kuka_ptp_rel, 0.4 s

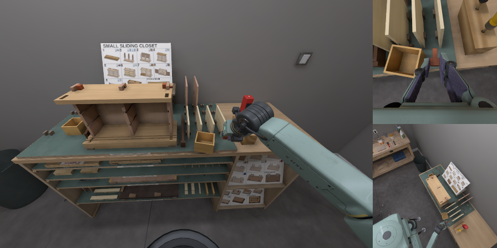R joints 99 94 -69 128 -94 73 39, 660 -215 119, 59 -3 -80, -11 -99 -4, 21. Torso joints 615. Base. Camera 243 -5 509, 80 -4 -60, -6 -100 0

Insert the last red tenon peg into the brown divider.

PTP_REL {A1 -4.87, A2 1.20, A3 10.35, A4 -7.53, A5 15.69, A6 3.24, A7 -15.21}
GRIP(0.0)
